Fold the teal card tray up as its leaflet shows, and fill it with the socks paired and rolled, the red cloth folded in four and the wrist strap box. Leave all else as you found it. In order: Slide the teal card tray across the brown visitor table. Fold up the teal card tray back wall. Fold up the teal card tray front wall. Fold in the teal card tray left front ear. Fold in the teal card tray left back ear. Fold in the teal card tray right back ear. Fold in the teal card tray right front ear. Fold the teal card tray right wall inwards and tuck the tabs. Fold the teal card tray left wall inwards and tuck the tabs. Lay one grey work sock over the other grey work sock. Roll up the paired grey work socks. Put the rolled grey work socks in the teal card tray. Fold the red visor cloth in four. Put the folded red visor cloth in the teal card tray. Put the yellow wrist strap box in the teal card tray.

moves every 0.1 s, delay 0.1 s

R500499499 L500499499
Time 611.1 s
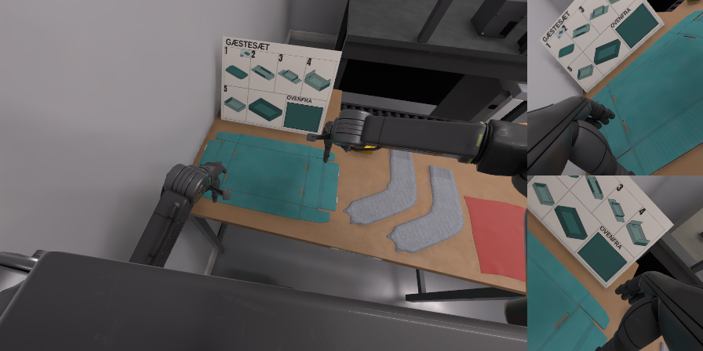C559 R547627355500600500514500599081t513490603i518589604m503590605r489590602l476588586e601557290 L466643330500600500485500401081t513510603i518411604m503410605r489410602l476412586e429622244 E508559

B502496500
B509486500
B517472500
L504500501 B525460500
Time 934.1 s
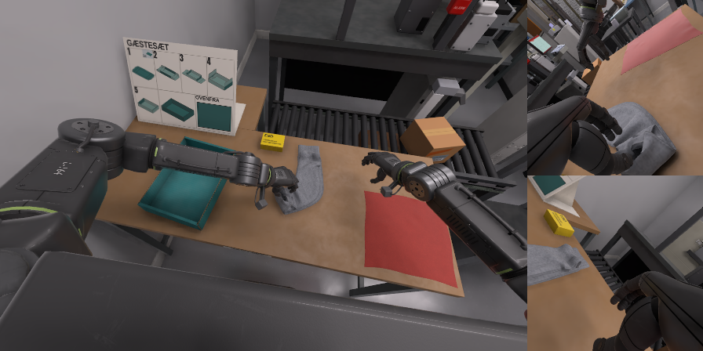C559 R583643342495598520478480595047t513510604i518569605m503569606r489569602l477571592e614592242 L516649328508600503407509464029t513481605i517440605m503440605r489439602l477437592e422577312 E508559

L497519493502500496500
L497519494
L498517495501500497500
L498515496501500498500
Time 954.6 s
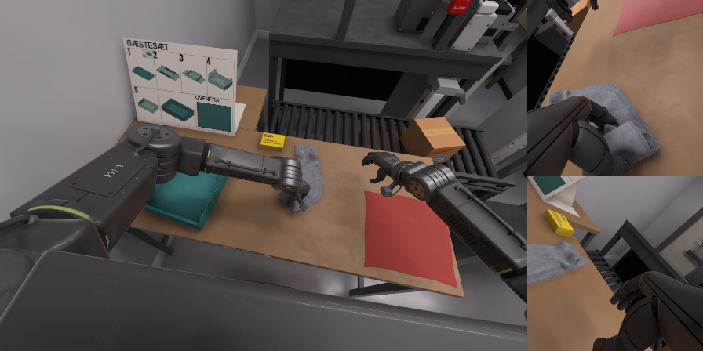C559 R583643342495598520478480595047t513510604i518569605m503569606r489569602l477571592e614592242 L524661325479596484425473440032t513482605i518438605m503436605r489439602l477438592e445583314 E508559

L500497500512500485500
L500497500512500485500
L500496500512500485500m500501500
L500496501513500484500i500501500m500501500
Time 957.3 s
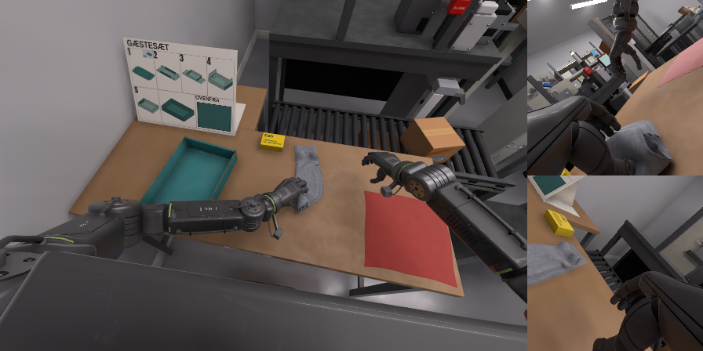C559 R583643343495598520478480595047t513510604i518569605m503569606r489569602l477571592e614592242 L527656327541585533434553447040t513487605i518435606m503434605r489434602l477432592e424607288 E508559

hold
hold
L498500498501500499500t500496500i500504500m500503500r500503500l500502500
L497500498t500494500i500506500m500509500r500508500l500507500
L496501497501500499500t500494500m500510500r500510500l500511500
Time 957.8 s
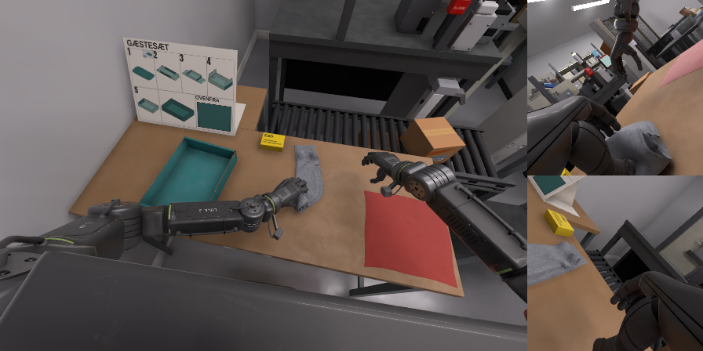C559 R583643343495598520478480595047t513510604i518569605m503569606r489569602l477571592e614593242 L527656327542584534434554447039t513487605i518435606m503435605r489435602l477432592e423608287 E508559

L496501497t500495500i500506500m500505500r500505500
L497501498497500503500t500495500i500506500m500504500r500504500l500504500
L498501499494500508500l500502500
L499502500490500512500t500499500m500501500r500504500l500502500
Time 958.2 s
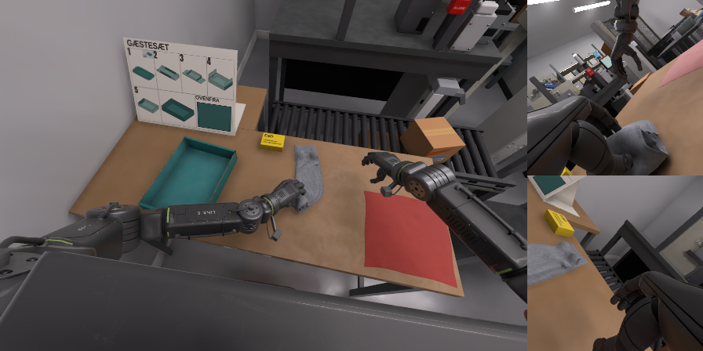C559 R583643343495598520478480595047t513510604i518569605m503569606r489569602l477571592e614593242 L527657327543584534435555448024t513480605i518443606m503443605r489443602l477442592e423608286 E508559

L500503499488500515500t501485495i500509497m500505498r500507500l500507500
L500503499487500516500t503473490i499515495m500508497r500507500l500507500
L500502500487500517500t502477492i499512496
L501502500487500517500t501491497i500506498m500503499r500503500
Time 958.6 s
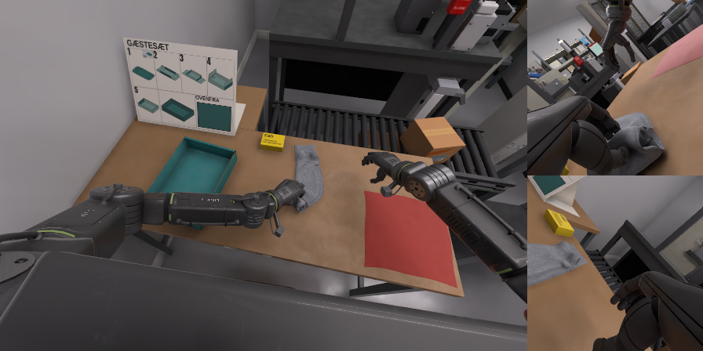C559 R583643343495598520478480595047t513510604i518569605m503569606r489569602l477571592e614593242 L526658327531592525429540442005t513468602i518451604m503449604r489450602l477448592e425602295 E508559

L501502501486500518500t501497499i500505499m500502500r500502500l500502500
L502502501486501518500t500499500i500504499r500502500l500502500
L501502501486501518500t500501501i500503500m500501501r500502500l500503500e527471530
L501503501486501517500t500502501i500502500r500502500
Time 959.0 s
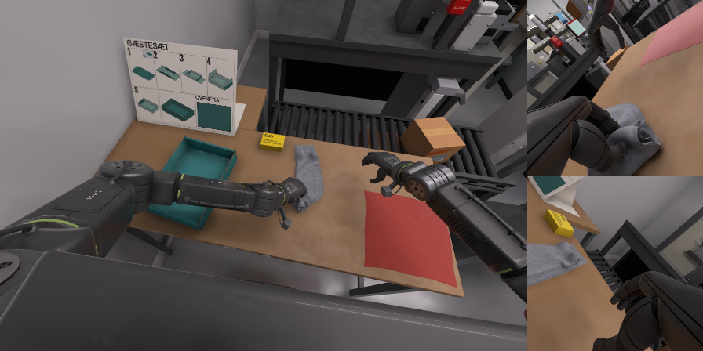C559 R583643342495598520478480595047t513510604i518569605m503569606r489569602l477571592e614593242 L526659327514598512424518438004t513467602i518451605m503450604r489453602l477451592e431595304 E508559

L501502501487500516500t500502501r500502500
L501501501490500512500m500501500r500502500l500502500
L500500500t500501501i500501500
Lt500501500
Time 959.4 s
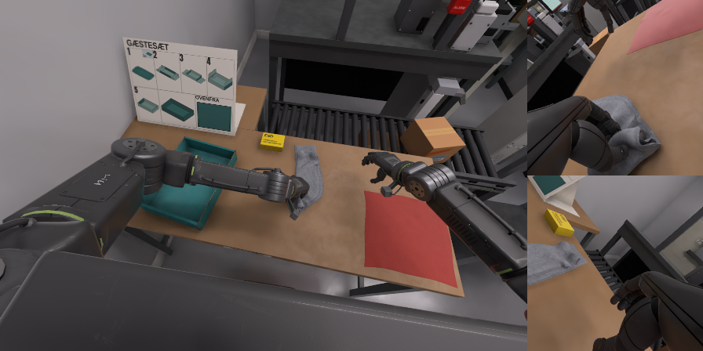C559 R583643342495598520478480595047t513510604i518569605m503569606r489569602l477571592e614592242 L526660327498600498422497437006t513470603i518452605m503451605r489455602l477453592e438588311 E508559

Lt500501500r500501500
hold
hold
L498500498498500503500
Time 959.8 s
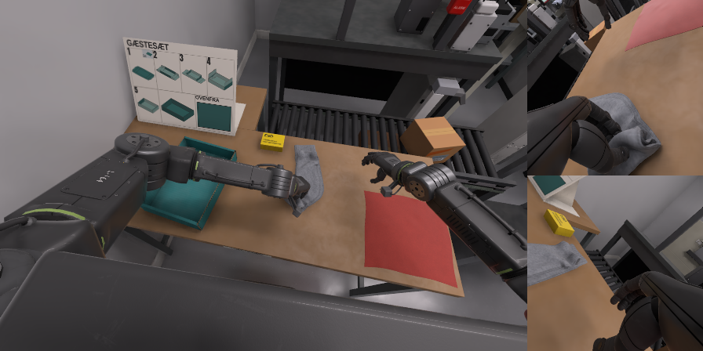C559 R583643342495598520478480595047t513510604i518569605m503569606r489569602l477571592e614592242 L526660327495600496422493438007t513472604i518452605m503451605r489456602l477455592e440586312 E508559

L497501497495500506500t500503501i500496501m500497501r500495500l499496500
L496501497493500509500t499509501i500490501m500490501r500487500l499489501
L496501497492500509500t500512500i500486500m500487500r500483500l499485500
L496500497495500506500t500510500i500487500m500488500r500488500l500485500
